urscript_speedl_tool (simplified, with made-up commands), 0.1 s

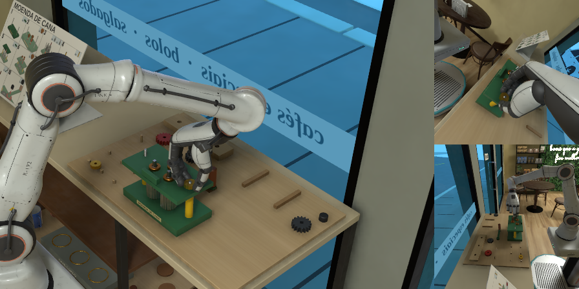R -17 1024 1321, -1 100 -1, -75 0 66, 21, tips 21 44 176, 34 86 178, 9 87 177, -14 57 91, -30 56 82. Base. Camera 1176, 3 57 82, 100 -5 0

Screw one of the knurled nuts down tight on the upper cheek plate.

speedl(in_tool([-0.002, 0.005, 0.002, 0.03, -0.03, 1.81]), a=5)
rq_move(246)
set_thumb([0.000, 0.014, -0.001])
set_index([0.000, 0.000, 0.000])
set_middle([0.000, -0.020, 0.000])
set_ring([0.001, 0.000, -0.029])
set_little([-0.001, 0.004, -0.020])
set_base([0.000, 0.000, 0.00])
